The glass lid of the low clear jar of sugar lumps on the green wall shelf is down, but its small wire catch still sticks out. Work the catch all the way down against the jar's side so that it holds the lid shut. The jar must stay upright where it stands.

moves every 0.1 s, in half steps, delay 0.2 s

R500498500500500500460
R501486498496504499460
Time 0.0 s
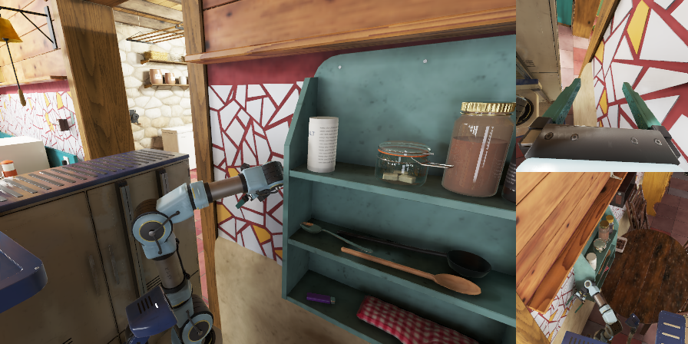C518 R486599474465561571571468563080e425584405

R504464498490510496460
R508444494487520494460
R511428488487528494460
R514424478488532495460
R518428468491534495460
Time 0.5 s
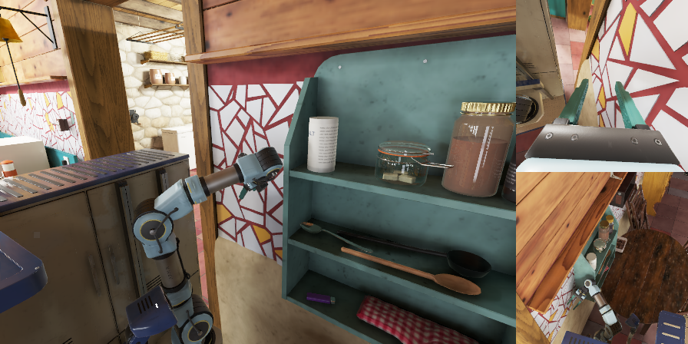C518 R487590473475567569577470557046e425584406

R520432456495536496467
R519438448500538497500
R520444443503538497500
R519448439501538496500
R519452436503538497500
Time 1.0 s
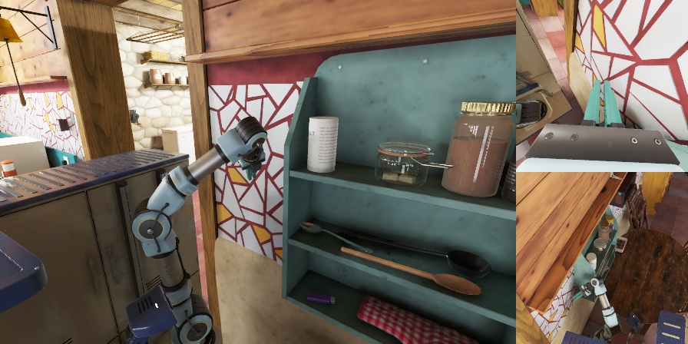C518 R492571462501572570590470530001e425584407

R517454435503538497500
R515458431504538495500
R514462430505536497500
R512466426505536497500
R511470424505538497500
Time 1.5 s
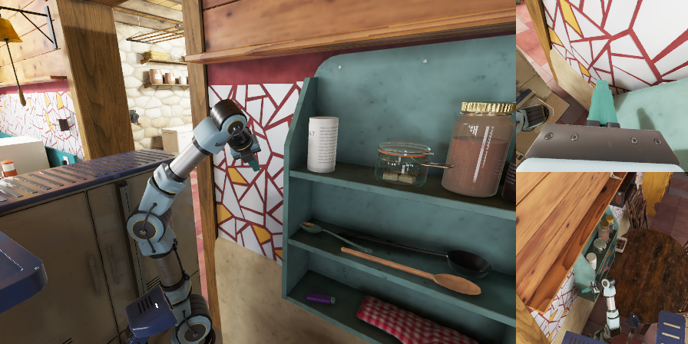C518 R496559444528569567594466495000e422584408

R506474417507538495500
R506478415508536497500
R501484411510536498500e489502509
R497490407508536499500e490500515
R492496403510536501500e490500515
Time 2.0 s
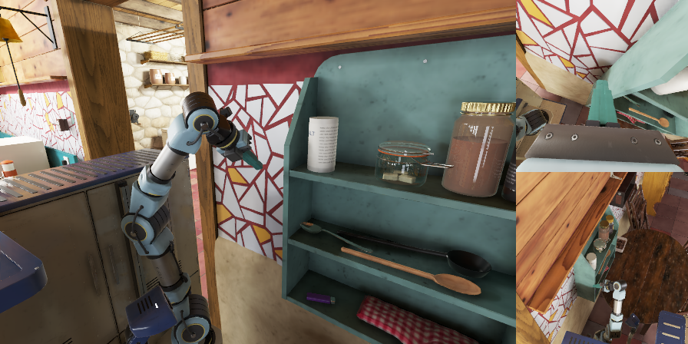C518 R498552422552563558586466461000e420585408

R489502403511536502500e491500511
R497506404513536503500e498500506
R514510406514534505500e513498501
R541516411516532506500e534494498
R565518416515532508500e556492496
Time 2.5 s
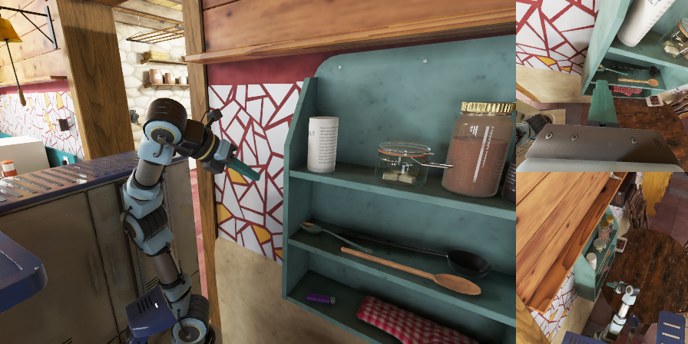C518 R497552396568558544568473431000e418585411

R580518424515530508500e576490498
R588516431513528506500
R592516435512526505500
R594518439512524505500
R590518440512522505500
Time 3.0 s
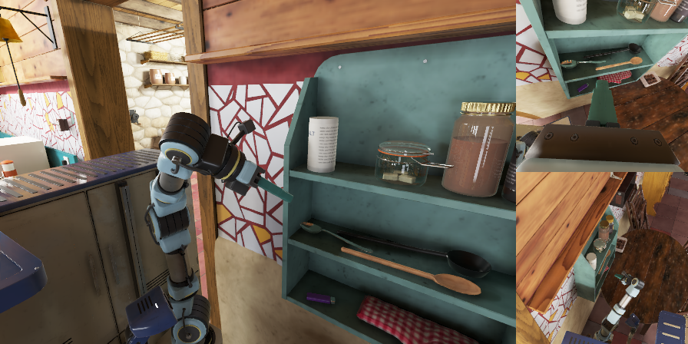C518 R516557374575558533547488412000e435583410

R584518444510520504500
R571516453510518501500
R550512467507512501500
R527506481503508500500
R512502492
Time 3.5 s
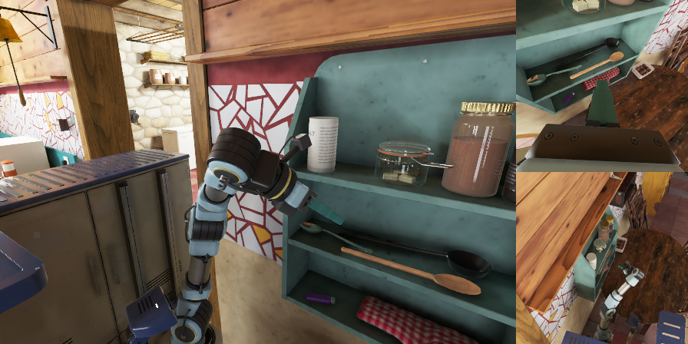C518 R538562360578557524530499405000e462585406

hold
hold
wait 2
R497498500
R499496502
R499496502
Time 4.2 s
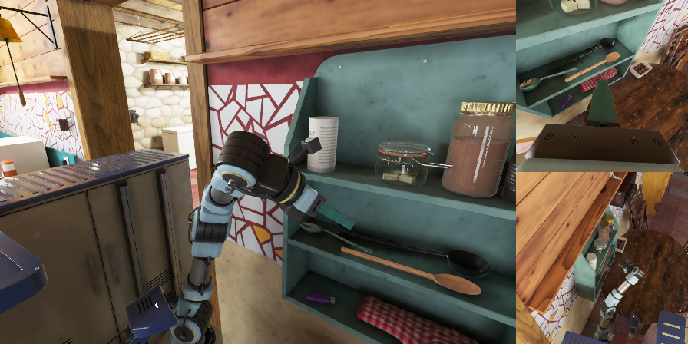C518 R541562358579557523528500404000e465586405

hold
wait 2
R500494500e506496500
R500484500e506486500
R498474499e501474498
R497462500e500466497
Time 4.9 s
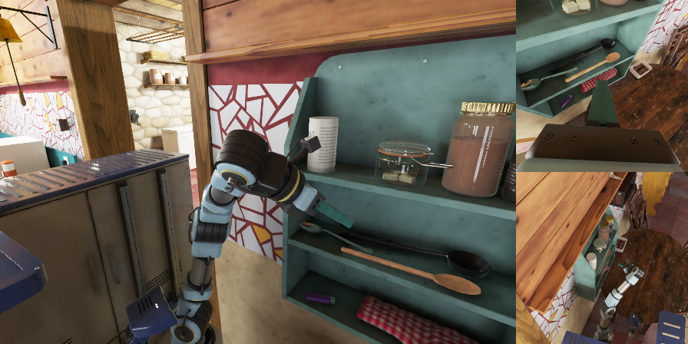C518 R541561359579557523528500404000e465586405

R499454502e504464493
R500450500e509464487
R500456500e505462491
R500460500e500462497
R500462500e499462502
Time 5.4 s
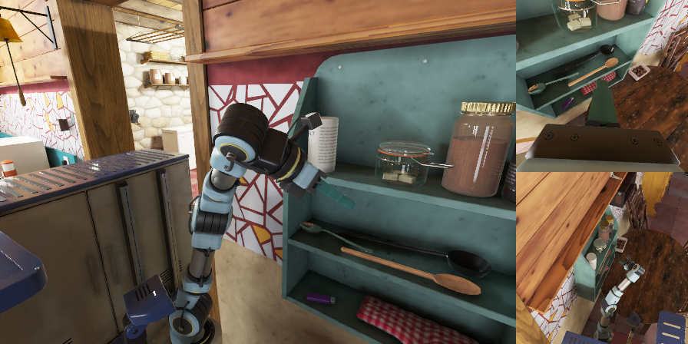C518 R541551359579557523528500404000e466578403

R498462499e500460500
R498462499e500460500
R500462500e499460502
R500460500e501460498
R500460500e501460498
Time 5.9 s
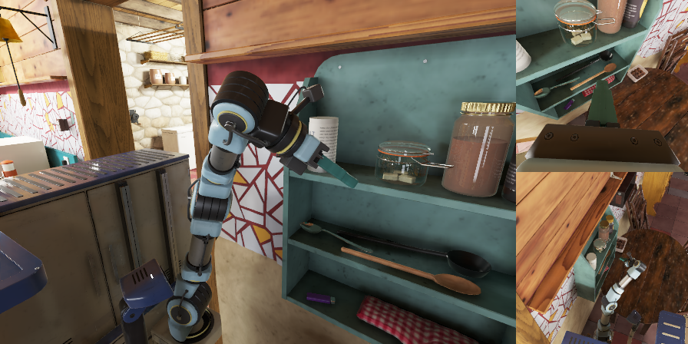C518 R541540359579557523528500404000e466567403

R500462500e499460502
R500460500e501462498
R498460499e501462498
R498462499e499460502
R499460502e499460502
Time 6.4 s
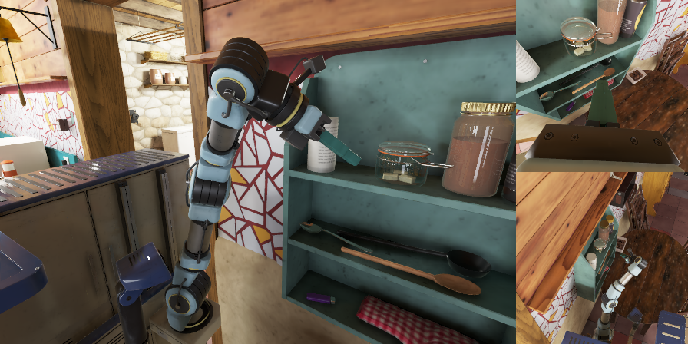C518 R541530359579557523528500404000e467557403

R499460502e500460500
R500462500e500460500
R500460500e501460498
R500460500e500460500
R498460499e500460500
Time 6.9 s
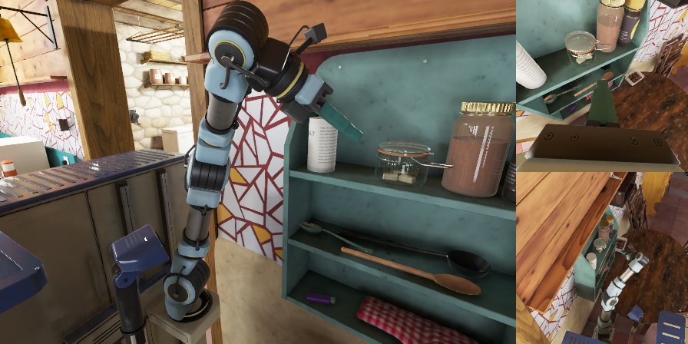C518 R541519359579557523528500404000e466546403

R498460499e500460500
R500464500e498458506
R500474500e492456515
R499484502e494472510
Re497490503
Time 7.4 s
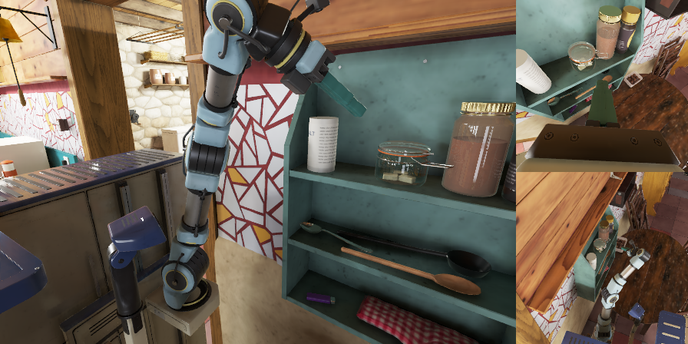C518 R541509359579557523528500404000e466535403

hold
hold
R520508504502498501500
R545520510500496503500
R566530516499494504500
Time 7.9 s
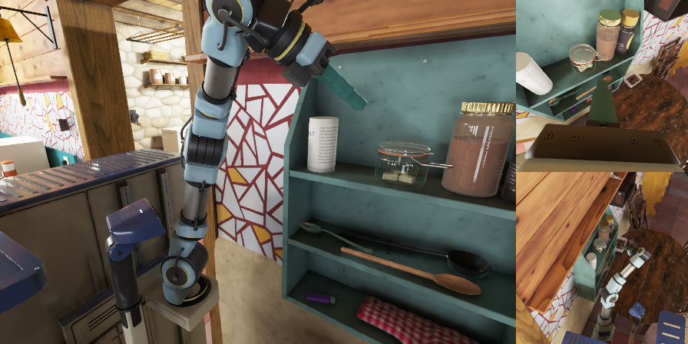C518 R541507359579557523528500404000e465531405

R575534518498494506500
R580536517498494506500
R582536519499492504500
R576534519499492504500
R568530517499494504500
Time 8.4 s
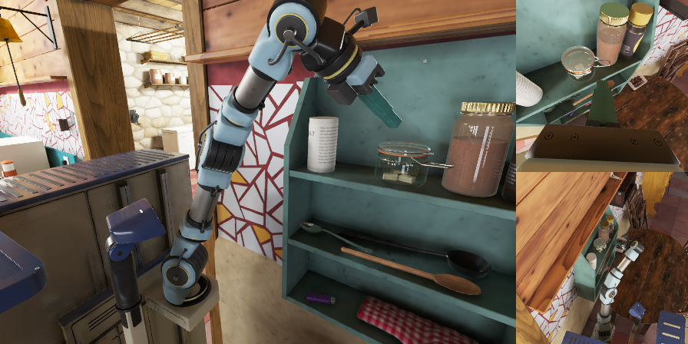C518 R561516363574561526534500406000e475535404

R553522512497496503500
R537516509499498502500
R517508505
hold
hold
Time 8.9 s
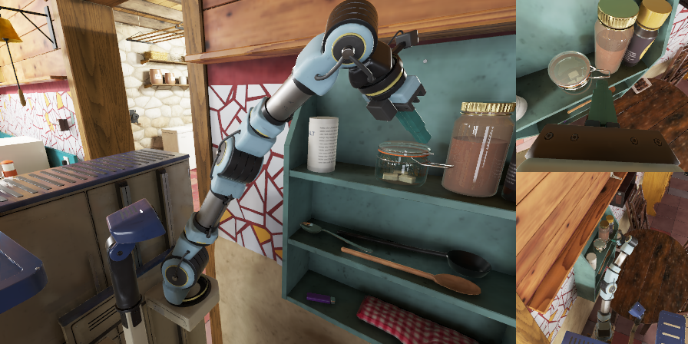C518 R576523367571564529538500407000e486540400

hold
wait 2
R522498506
R546502511
R562518514
R560530513
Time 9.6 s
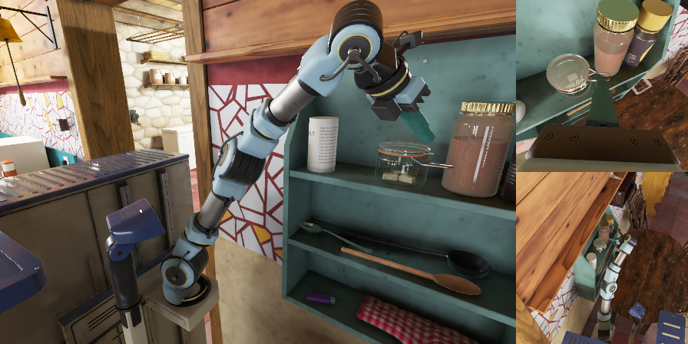C518 R579523368571564529538500407000e488541399

R544542507
R523548499e510496543
R505542497e501492544
R501538496e499492534
R497534497e495490530
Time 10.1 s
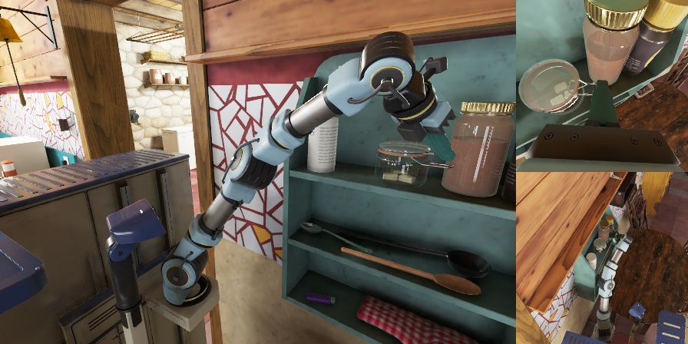C518 R591534369571564529538500407000e494545401

R496534502499500502500e492490530
R495532506
R494530510
R494522510
R492510509
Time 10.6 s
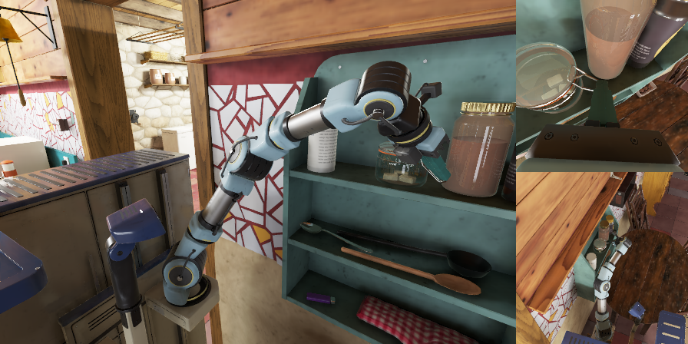C518 R591543370571564529538500407000e493542410

R491494495
R487478481
R476466476
R467462479
R475472486
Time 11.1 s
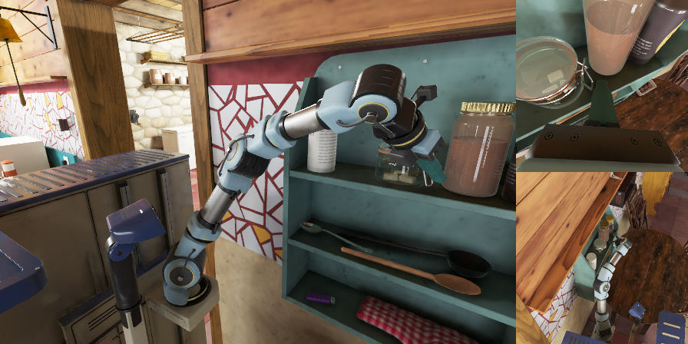C518 R588543368571564529538500407000e491541412

hold
hold
R499500502
hold
R496496499500500500540
R477480490500500500540
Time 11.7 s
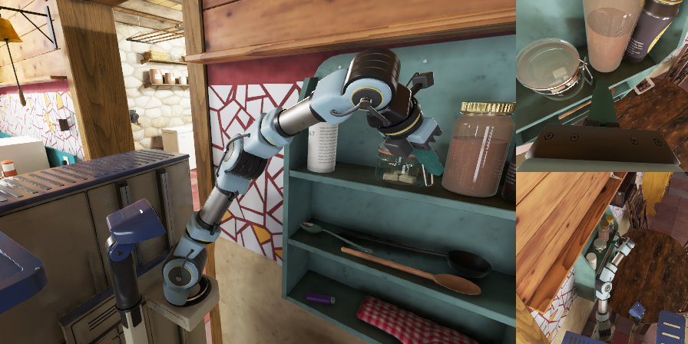C518 R584539366571564529538500407000e489541409

R456466483500500500540
R448462478501500498540
R449466479500498500540
R455472482500500500540
R462478485500500500540
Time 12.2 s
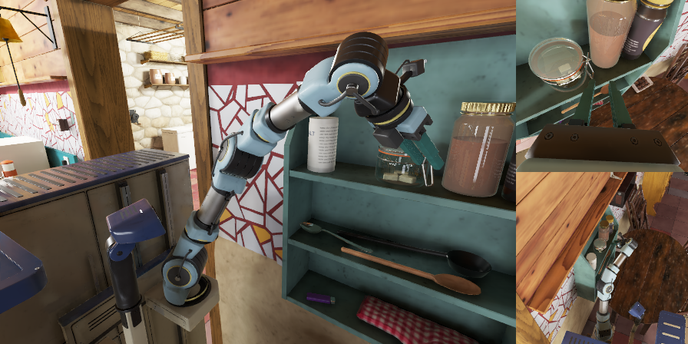C518 R577533363571564529538500407030e486539406

R471484491500500500532
R481490491
R490494496
hold
hold
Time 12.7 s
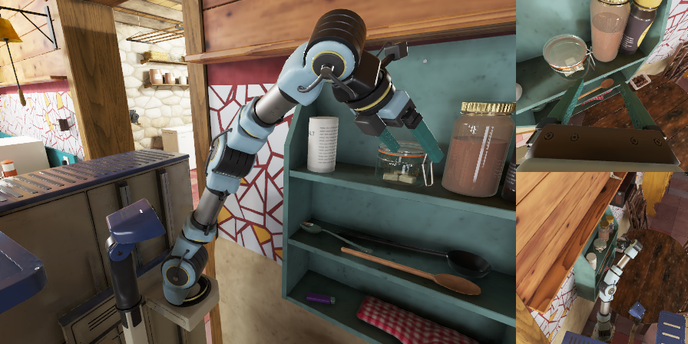C518 R568528360571564529538500407075e482538403

hold
hold
hold
hold
hold
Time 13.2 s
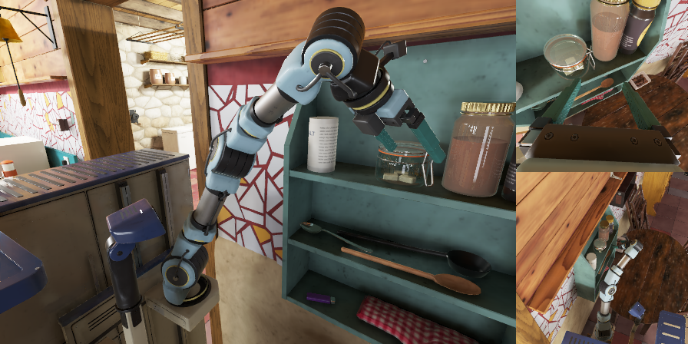C518 R567528359571564529538500407080e482538402

hold
hold
hold
hold
hold
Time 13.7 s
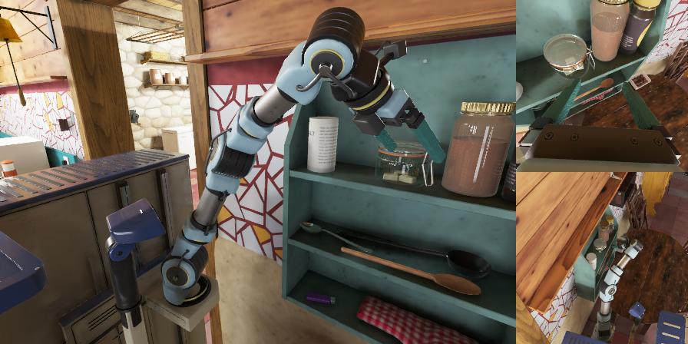C518 R567528359571564529538500407080e482538402

done
